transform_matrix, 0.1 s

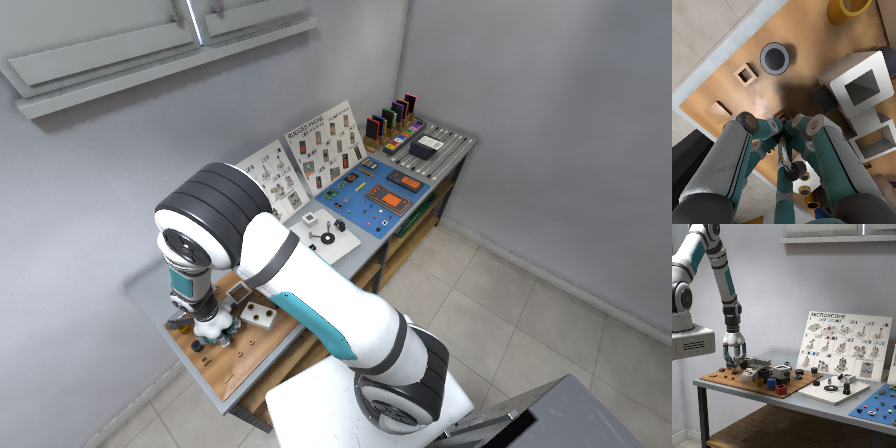R 436 295 63, 0 0 -100, 36 -93 0, 13, tips 0 -16 145, 14 -4 145, 7 12 145, -7 12 145, -14 -4 145. Base. Camera 11 152 904, 58 -32 -75, -48 -88 0
matrix: 0.934 0.359 -0.002 0.436 0.359 -0.934 0.004 0.295 -0.001 -0.004 -1.000 0.063; gripper: 0.013; thumb: 0.000 -0.016 0.145; index: 0.014 -0.004 0.145; middle: 0.007 0.012 0.145; ring: -0.007 0.012 0.145; little: -0.014 -0.004 0.145
base: 0.000 0.000 0.000

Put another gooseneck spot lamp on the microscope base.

matrix: 0.934 0.358 -0.003 0.440 0.358 -0.934 0.002 0.285 -0.002 -0.003 -1.000 0.080; gripper: 0.000; thumb: 0.000 0.004 0.134; index: -0.011 0.003 0.128; middle: -0.004 -0.010 0.129; ring: 0.004 -0.010 0.129; little: 0.012 0.003 0.127
